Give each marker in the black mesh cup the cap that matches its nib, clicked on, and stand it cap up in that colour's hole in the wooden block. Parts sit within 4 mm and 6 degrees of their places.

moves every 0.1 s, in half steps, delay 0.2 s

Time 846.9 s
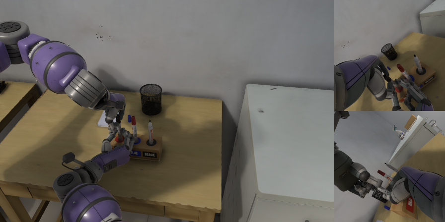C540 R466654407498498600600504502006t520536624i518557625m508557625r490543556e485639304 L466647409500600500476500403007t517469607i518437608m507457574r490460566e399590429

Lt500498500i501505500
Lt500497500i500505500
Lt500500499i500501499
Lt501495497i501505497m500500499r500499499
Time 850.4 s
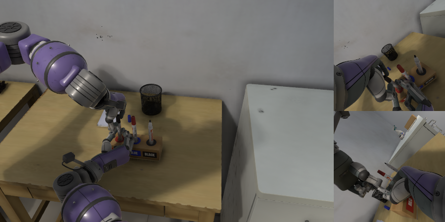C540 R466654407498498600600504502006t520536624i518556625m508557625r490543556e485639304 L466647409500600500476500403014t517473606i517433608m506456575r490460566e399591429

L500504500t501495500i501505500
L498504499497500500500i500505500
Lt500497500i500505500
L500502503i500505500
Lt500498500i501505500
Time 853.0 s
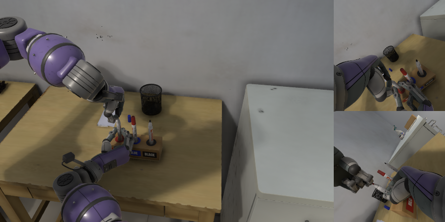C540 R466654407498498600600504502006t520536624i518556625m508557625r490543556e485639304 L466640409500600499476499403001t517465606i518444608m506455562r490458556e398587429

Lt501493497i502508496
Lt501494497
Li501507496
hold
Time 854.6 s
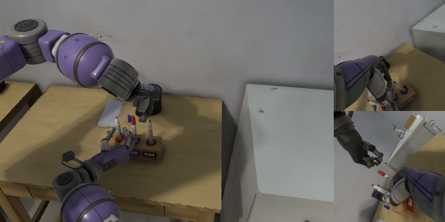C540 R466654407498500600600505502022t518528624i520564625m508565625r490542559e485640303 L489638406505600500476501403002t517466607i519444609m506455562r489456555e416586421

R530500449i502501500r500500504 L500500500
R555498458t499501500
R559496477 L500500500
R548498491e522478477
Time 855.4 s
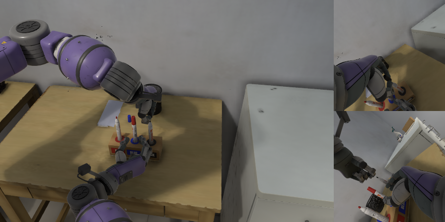C540 R479653397498500600600505502025t515527624i523567625m507567625r490540566e492637289 L490639406505600501476502403002t517466607i519444609m506455562r489456555e417586420

Lt502494498
hold
hold
hold
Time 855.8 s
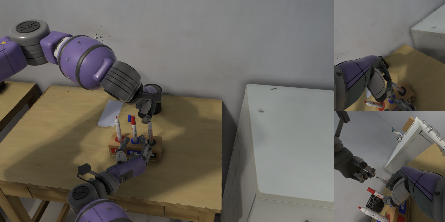C540 R479653397498500600600505502025t515527624i523567625m507567625r490540566e492637289 L490639406505600501476502403002t518467607i519444609m506455562r489456555e417586420

hold
hold
L498500499
hold
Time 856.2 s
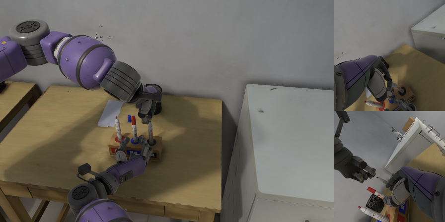C540 R479653397498500600600505502025t515527624i523567625m507567625r490540566e492637289 L490639406505600501476502403002t518467607i519444609m506455562r489456555e417586420

hold
hold
hold
hold
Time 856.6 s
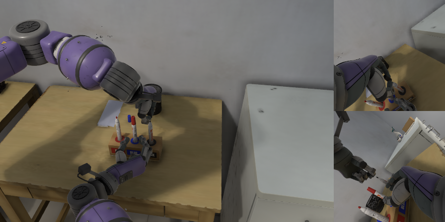C540 R479653397498500600600505502025t515527624i523567625m507567625r490540566e492637289 L490639406505600501476502403002t518467607i519444609m506455562r489456555e417586420

L500508500499500502500
L500518500
L500522500499500502500
L500518500
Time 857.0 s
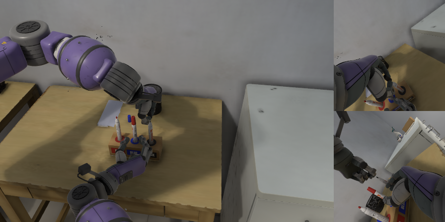C540 R478653397498500600600505502025t515527624i523567625m507567625r490540566e492637289 L490640406505600500476501403002t518467607i519444609m506455562r489456555e417587420

L500518500
L500518500
L500514500
L500504500
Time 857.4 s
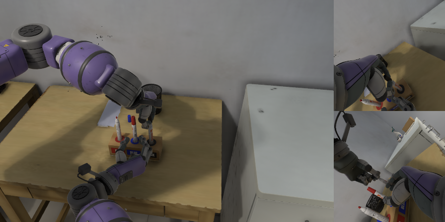C540 R479653397498500600600505502025t515527624i523567625m507567625r490540566e492637289 L490644406504600500476501403002t518467607i519444609m506455562r489456555e417589420

hold
hold
Lt501495498i500504498
Lt501498499i500502499
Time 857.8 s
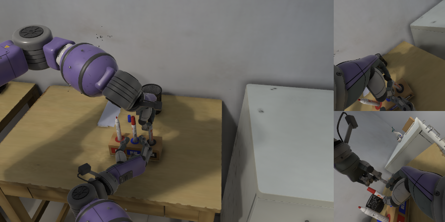C540 R479653397498500600600505502025t515527624i523567625m507567625r490540566e492637289 L490645406504600500476501403002t518467607i519444608m506455562r489456555e417590420

Lt500501500i500499500
Lt500502500
Lt500502500i500498500
Lt500503500i500498500
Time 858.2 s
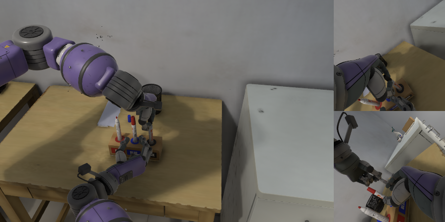C540 R479653397498500600600505502025t515527624i523567625m507567625r490540566e492637289 L490645406504600500476501403004t518468607i519442609m506455562r489456555e417590420

Lt500506500i500493499m500500502r500501502
Lt499506500i499491499m500501506r501502505
Lt499503499m500502507r501503506
Lm500501507r501502507
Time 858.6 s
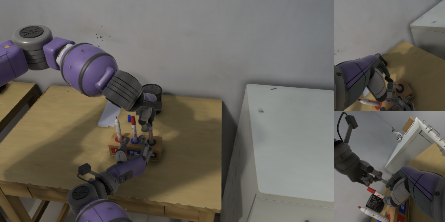C540 R479653397498500600600505502025t515527624i523567625m507567625r490540566e492637289 L490645406504600500476501403013t518473607i519436608m506456565r489457557e417590420

Lt500499500i499500500m500500506r500501505
Lt500499500r500500504
hold
Lm500500501
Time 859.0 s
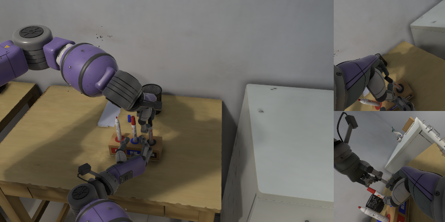C540 R479653397498500600600505502025t515527624i523567625m507567625r490540566e492637289 L490645406504600500476501403014t517474607i517433608m506457573r490460565e417590420

L500496500m500500501
L500478500
L494458500
L470458504500500503500e477470512
L444470507499500507500
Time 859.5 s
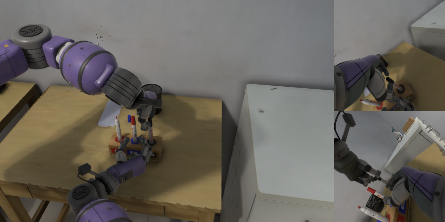C540 R479653397498500600600505502025t515527624i523567625m507567625r490540566e492637289 L489640406505600500476501403013t517473606i517433608m506457574r490459566e416588420

L441484507499500507500
L454492508500500506500
L476498503
R501500498 L492500501
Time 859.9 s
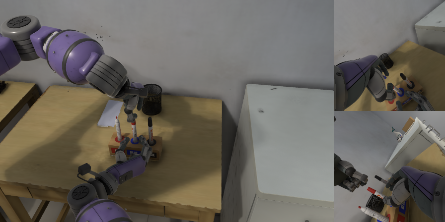C540 R478653397498500600600505502025t515527624i523567625m507567625r490540566e492637289 L478636407501600500476500403013t517473606i517433608m506457574r490459566e409585424

hold
hold
hold
R498500514 L500516500
R498500527499500502500 L500532500499502502500
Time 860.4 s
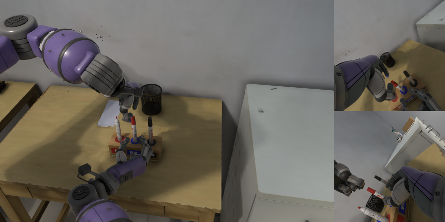C540 R479653396498500600600505502025t515527624i523567625m507567625r490540566e492637289 L477636407500600500476500403013t517473606i517433608m506457574r490459566e408585424

R498500533 L500540500
R499500528t500502500i500499500m500497500 L500536500
R500500524t500504500i500497500m500495500 L498530499
R500500521t500504500 L498524499
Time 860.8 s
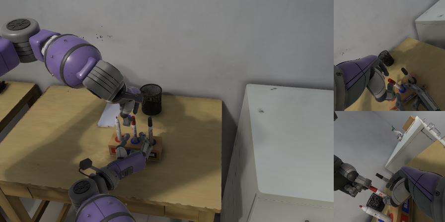C540 R478653402498500600600506502025t515527624i523567625m507567625r490540566e491638294 L477642407499600500476499403013t517473606i517433608m506457574r490459566e409588425

R500500513t500504500i500497500m500495500 L500514500
Rt500504500i500496500m500495500
Rt500504500m500495500
Rt500504500i500496500m500495500
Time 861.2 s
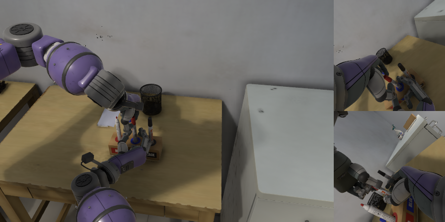C540 R478653405498500600600506502017t515531624i523564625m507562625r490540566e490638296 L477646407499600500476499403013t517473606i517433608m506457574r490459566e409590425

Rt500499500i500496500m500500499
Rm499500499
Ri500496500
Ri500496500
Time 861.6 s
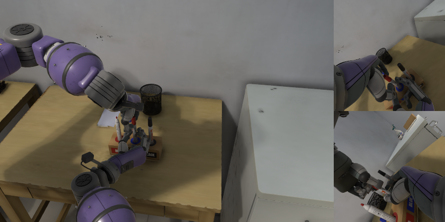C540 R478653405498500600600506502011t515532625i523559625m507559626r490540566e490638296 L477647407499600500476499403013t517473606i517433608m506457574r490459566e409590425

R500506500t500502500i501500500
R500514500t501517495i499494497m500493497r500500499
R497518500t503531487i497487494m499486493r500500497e496502505
R499522502t504536482i496482492m499483491
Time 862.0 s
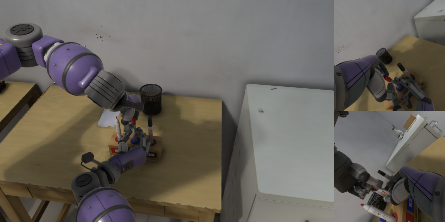C540 R478653405498500600600506502011t515531625i524557626m506559625r490540566e490638296 L477646407499600500476499403013t517473606i517433608m506457574r490459566e409590425

Rt504537480i496480490m499481489r501500497
R499520502t504537480i497481491m500482490r501500497
hold
Rr500500497
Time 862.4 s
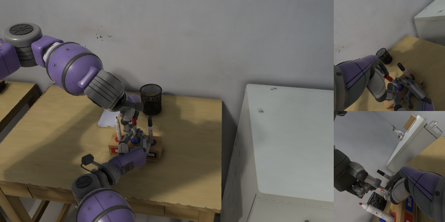C540 R478654405498499600600504502006t516536624i523557625m505558625r489540563e489638297 L477646407500600500476500403013t517473606i517433608m506457574r490459566e409590425

R499514502i491484493r500501497
hold
hold
Ri495482491r500501498
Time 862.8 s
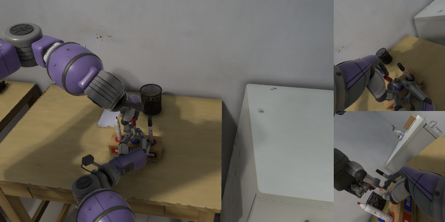C540 R479655405498500600600505502006t519535624i527556625m500557624r490540558e489638296 L477646407499600500476500403013t517473606i517433608m506457574r490459566e409590425

hold
hold
Rt500537479r500502499
L502502504
hold
